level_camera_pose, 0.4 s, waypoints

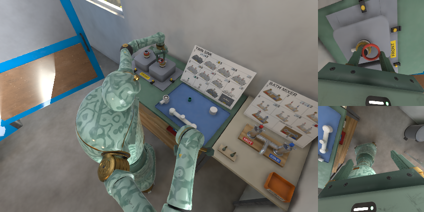R 89 686 192, 0 100 0, 1 0 -100, 110. L -8 879 1091, 0 100 -1, -94 0 -35, 51. Base. Camera 1067, -2 83 56, 100 3 0
R522671298500600500501500400110 L498720523500600499406500465051 B500500500

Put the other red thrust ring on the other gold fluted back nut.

L499720524500600500406500466043
